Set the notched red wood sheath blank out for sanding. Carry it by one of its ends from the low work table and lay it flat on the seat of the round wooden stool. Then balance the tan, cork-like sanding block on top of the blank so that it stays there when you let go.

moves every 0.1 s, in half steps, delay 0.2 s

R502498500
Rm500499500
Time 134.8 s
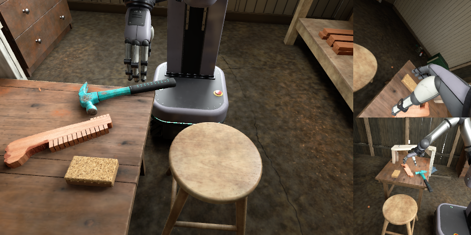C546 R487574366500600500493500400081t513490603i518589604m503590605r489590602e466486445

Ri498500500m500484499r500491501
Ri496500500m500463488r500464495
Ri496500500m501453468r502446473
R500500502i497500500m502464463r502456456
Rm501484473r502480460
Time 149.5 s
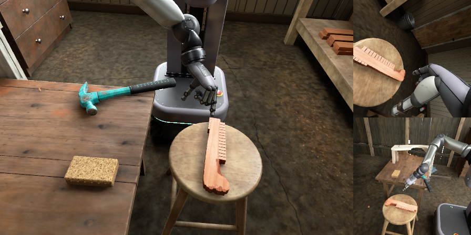C546 R520606367478593472574498433060t512489603i513587605m505537562r491534555e454528422

R402492433501548496500
R402496435501548496500e483512508
R400496436501548496500
R400496436501548496500
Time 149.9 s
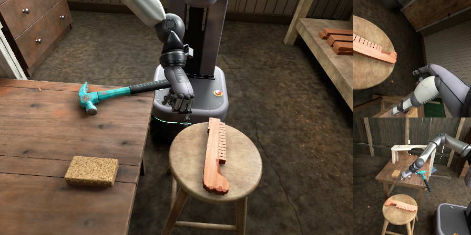C546 R504604356474594480553497415060t512489603i513587605m505537562r491534555e450527424

R400496434499548494500
R402496433499548494500
R400498436499548494500
R400498436499546496500
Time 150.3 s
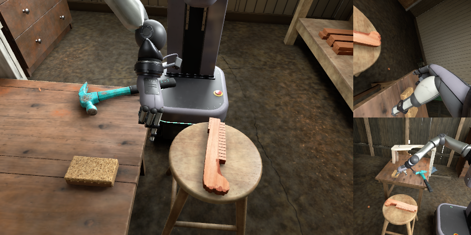C546 R487604345473595488527496404060t512489603i513587604m505537562r491534555e449529425

R400506436499542496500
R402516437497536497500
R412526442
R424532453498512500500
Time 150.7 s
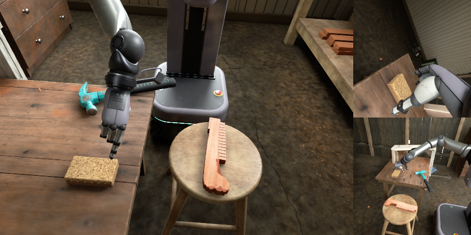C546 R472604336473596495504496400061t512489603i513587604m505537562r491534555e451532423

R450524470
R476512485
hold
hold
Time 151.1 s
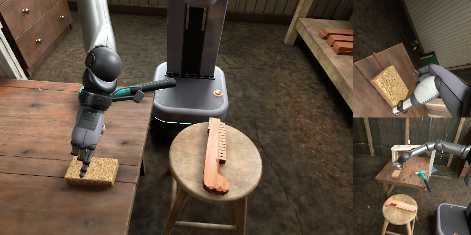C546 R458609327474597497493495400061t512489603i513588604m505537562r491534555e455539420

hold
hold
hold
R502496502
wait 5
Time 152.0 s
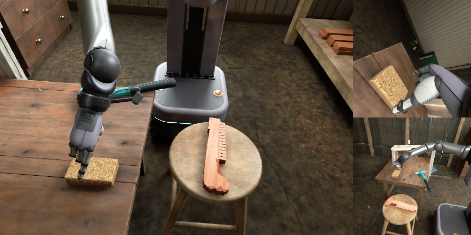C546 R458609326474596497493495400061t512489603i513588604m505537562r491534555e456540419

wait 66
R502528502500498500500
R500560500
R500576500
R502570500
R502544502
hold
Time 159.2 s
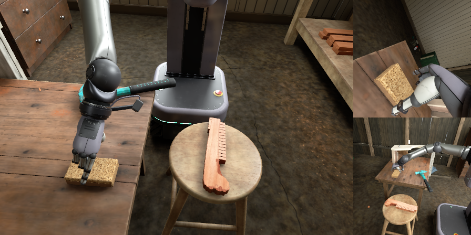C546 R458617326474596497494495400061t512489603i513588604m505537562r491534555e458545418

hold
hold
hold
hold
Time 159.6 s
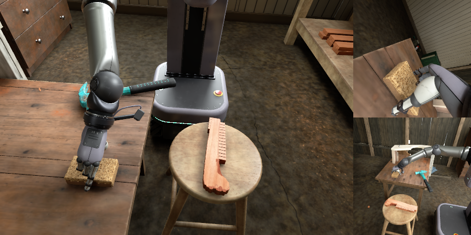C546 R458623326474596497494495400061t512489603i513588604m505537562r491534555e460548418

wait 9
Rt500508502i500497501
Rt500510502i500495501
Ri500495501
Rt500505500i500496500
Rt500503500i500499499
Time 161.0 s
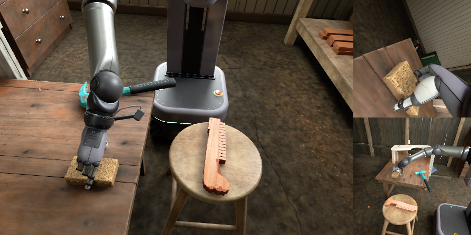C546 R458623326474596497494495400051t512496605i513583606m505537562r491534555e460548418

Rt500503500i500501499
Rt501500500i500506499
Rt501513501i500494501m500500499r500500499
Rt501527499i501478501m500500497r500500497
Rt502539494i502464497
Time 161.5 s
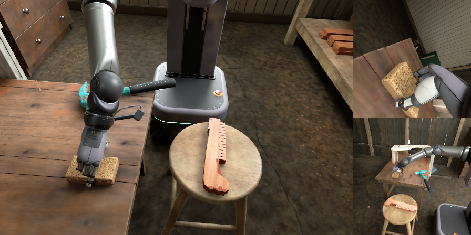C546 R458623326474596497494495400045t513499605i513578607m505537562r491534555e460548418

Rm500500497
Rt503537493m500500497r500500498
Rr500500498
Rt503537493m500500497r500500498
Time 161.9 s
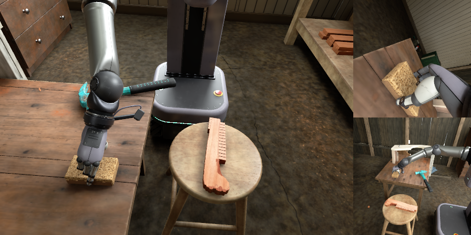C546 R458623326474596497494495400038t512504605i513572608m505537559r491534553e460548418

Rr500500498
hold
Rm500500498r500501498
R502488502
R505468503
R519444510498492500500m500501498r500501499e466464514
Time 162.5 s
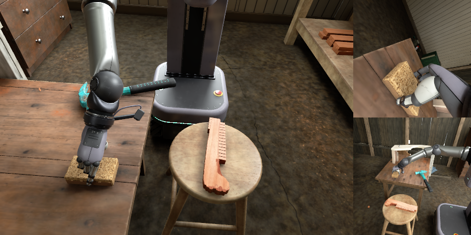C546 R458623326474596497494495400038t512504605i513573607m505537555r491534549e460548418

R544424521500478500500
R571420534500464500500
R593432543500456500500
R609452550500452500500
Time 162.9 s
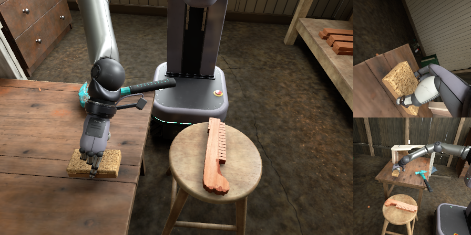C546 R462614328474596495501495400038t512505605i513573607m505538553r491536548e455543420

R616476553500452500500
R620490554500452500500
R621500556500452500500
R621504556500452500500
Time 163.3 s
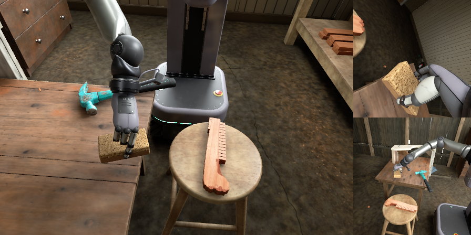C546 R480607336476596488528495404038t512505605i513573607m505538552r491536548e450534423

R621504556502452500500e513494493
R621506556502452500500
R621506556502452500500
R621506556500452500500
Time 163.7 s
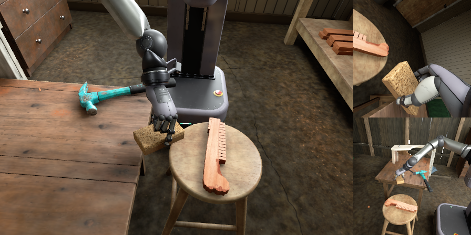C546 R500607345480596482553495415038t512505605i513573607m505538552r491536548e451532423

R621506556500452498500e535498482
R618512554500454498500e542504478
R616524553500454500500e546512478
R607544548500458500500e552530474
